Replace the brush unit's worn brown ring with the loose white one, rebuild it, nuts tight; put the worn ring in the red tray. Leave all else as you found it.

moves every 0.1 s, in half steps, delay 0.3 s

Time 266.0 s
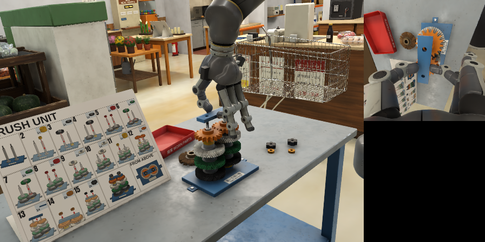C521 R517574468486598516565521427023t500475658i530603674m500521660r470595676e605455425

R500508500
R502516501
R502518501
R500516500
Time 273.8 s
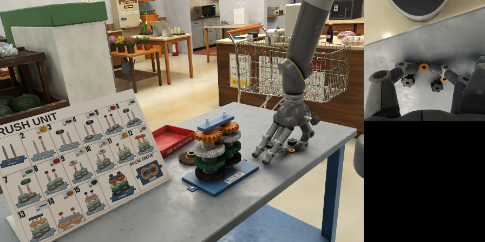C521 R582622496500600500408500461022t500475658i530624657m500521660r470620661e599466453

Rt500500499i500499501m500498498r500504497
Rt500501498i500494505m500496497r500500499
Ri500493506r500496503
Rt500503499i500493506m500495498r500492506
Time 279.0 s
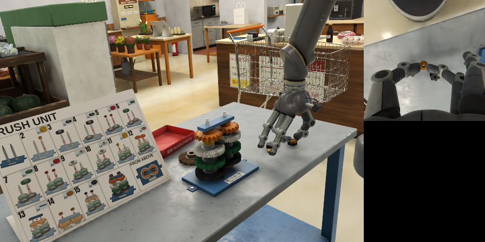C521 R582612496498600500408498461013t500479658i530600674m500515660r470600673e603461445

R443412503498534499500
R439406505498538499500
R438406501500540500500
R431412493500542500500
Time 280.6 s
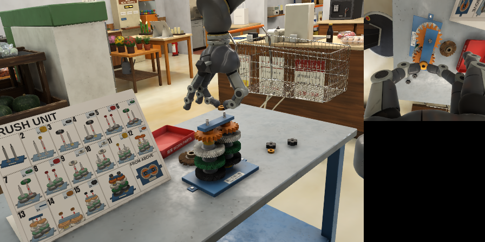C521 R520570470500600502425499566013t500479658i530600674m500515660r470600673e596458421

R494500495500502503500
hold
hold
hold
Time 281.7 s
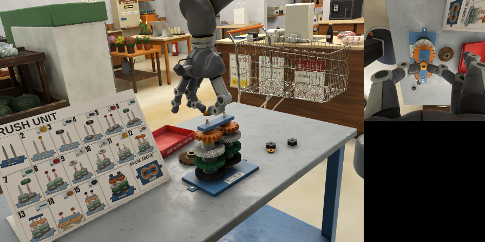C521 R512570464499600502434498575013t500479658i530600674m500515660r470600673e591460418

R502514501
R503512500
R501512498
R500508500
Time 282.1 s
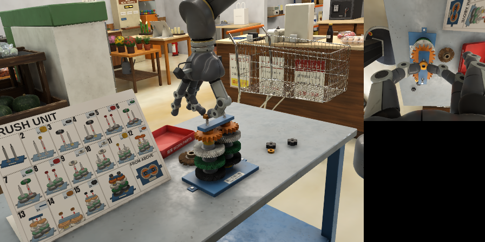C521 R511572464499600502434498575013t500479658i530600674m500515660r470600673e589461419

hold
hold
R500504500
R500510500
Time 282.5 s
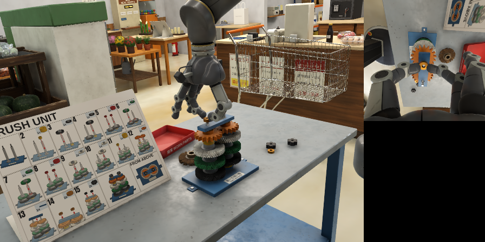C521 R511574464499600502434498575013t500479658i530600674m500515660r470600673e589461419

R500514500
R500512500
R502506501
R502502501
hold
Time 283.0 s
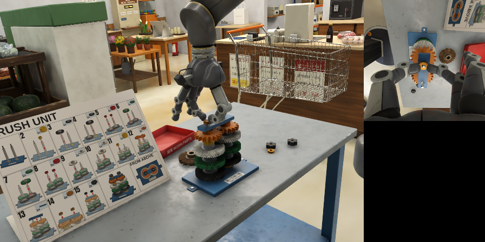C521 R511576464499600502434498575013t500479658i530600674m500515660r470600673e588462419

hold
Rt500502499m500498499
Rt500501500m500499500
Rt500498500m500502500
Rt500497500m500503500
Rt500495500m500505500
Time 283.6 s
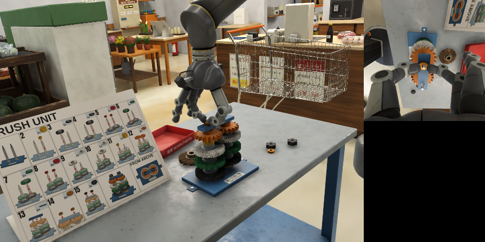C521 R511577464499600502434498575013t500479658i530600674m500515660r470600673e587462419

Rt500489501i500512493m500512500r500512493
Rt500492500i500516490r500518489
Ri500516489r500518488
Ri500514489r500514490
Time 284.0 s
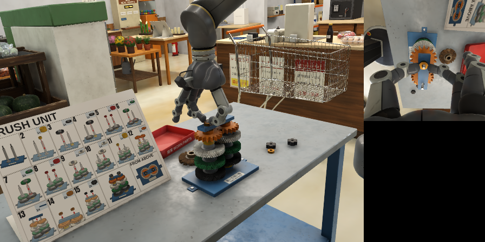C521 R511577464499600502434498575018t500477658i530600674m500518660r470600673e587462419

Ri500510492
Rr500506496
Ri500504497
hold
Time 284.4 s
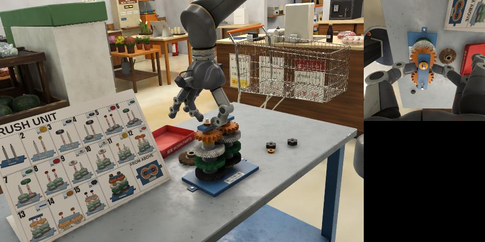C521 R511577464499600502434498575035t500470658i530617663m500528660r470619662e587462419

hold
Rr500502498
hold
hold
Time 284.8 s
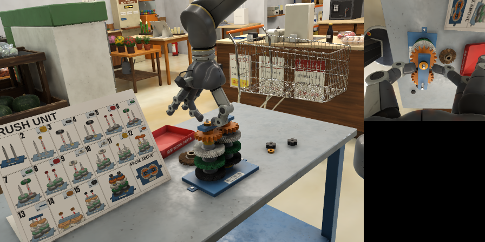C521 R511577464499600502434498575036t500469658i530625657m500528660r470623658e587462419

hold
R500484500
R500456500
R509434505500498500500
R526426516498496499500
R550442533498490499500
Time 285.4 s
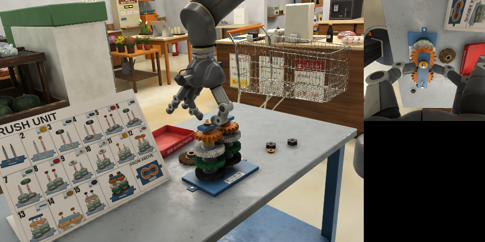C521 R511575464499600502433498575036t500469658i530625657m500528660r470623659e588462419

R578472551498484499500
R596502560498480499500
R599524563498478499500
R591546559500478497500
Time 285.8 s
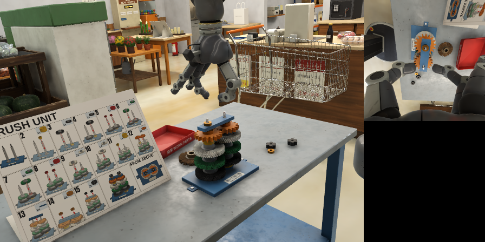C521 R519561469499600501429498571036t500469658i530625657m500528660r470623659e597457420

R579566552501478498500
R570582547500480500500
R568588543500480500500e475512524
R567592542501480498500
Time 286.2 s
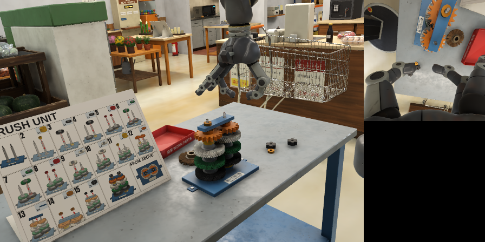C521 R538567481499600500420499560036t500469658i530625657m500528660r470623659e606455423

R564592539501480498500
R561592539500480500500
R556590536500482500500
R543582527502488501500
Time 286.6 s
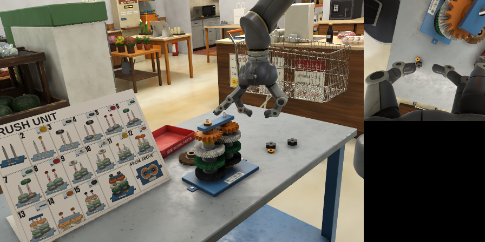C521 R555588492500600500410500544036t500469658i530625657m500528660r470623659e601457429

R523566513502494501500
R507542504
R500518500
hold
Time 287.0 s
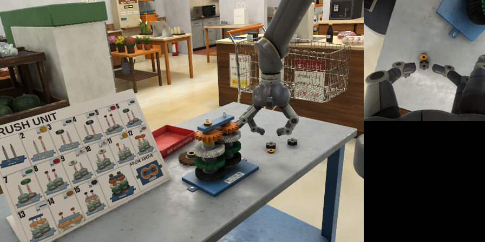C521 R565607499500600499406500533036t500469658i530625657m500528660r470623659e595463440

R500498500
hold
hold
hold
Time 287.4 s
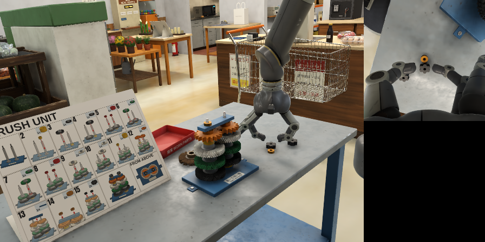C521 R565611499500600500406500533036t500469658i530625657m500528660r470623659e592465444

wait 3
R498526499
R498548499
R500546500
R500530500
R501520498
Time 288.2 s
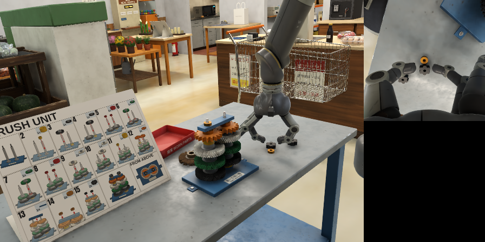C521 R565615499500600500406500533036t500469658i530625657m500528660r470623659e591466445

R500516500
R500510500
hold
hold
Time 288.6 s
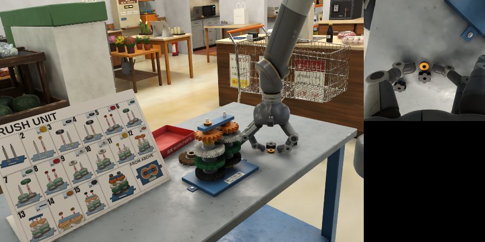C521 R565622499500600500406500533036t500469658i530625657m500528660r470623659e588470449

Rt500505500m500495500r500502498
hold
hold
Rt500503500m500495500
Rt500503500m500495500
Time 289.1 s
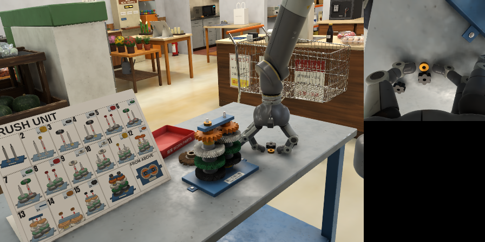C521 R565622499500600500406500533035t500469658i530625657m500527660r470623659e588470450

Rm500495500
Rt500503500m500495500
Rt500504500m500495500
Rt500504500m500495500
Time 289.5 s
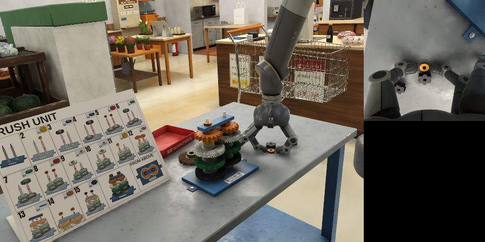C521 R565622499500600500406500533024t500474658i530625657m500521660r470622660e587470450

Rt500499500m500499500
Rt500501499i500499501m500498498r500502498
Rt500502498i500494505m500496497r500497502
Ri500491507m500496498r500494505
Rt500503499i500492507m500495499r500493505
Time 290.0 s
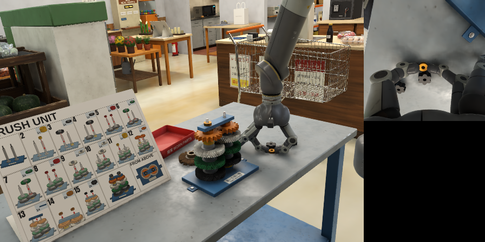C521 R565622499500600500406500533017t500476658i530625657m500516660r470622660e588470450

Ri500492506r500494505
Ri500492506r500495504
Rt500503499i500492505r500496503
R501504498i500492505m500495498
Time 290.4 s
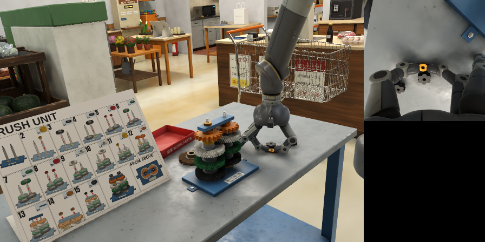C521 R565622499499600500406499533015t500477657i530618663m500515660r470616664e588470450

R501502496
R502496494i500492505
R502490494t500503499i500492505r500497502
R500484497i500492505r500497502
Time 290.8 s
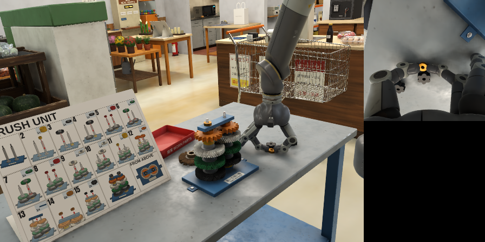C521 R565622499498600501406498533014t500478657i530613666m500514660r470614666e588470450

R498482499i500493504r500497502
R499478502i500494503m500496498r500497502
R500478500
R502478501
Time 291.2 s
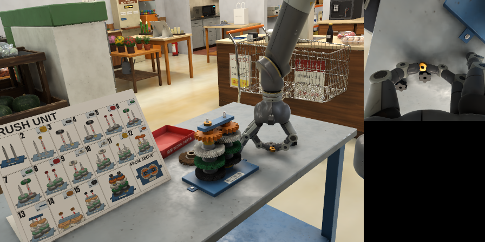C521 R565620498499600500406499533013t500477658i530606671m500514660r470611668e589468448

R500478500
R500482500
R500492500
hold
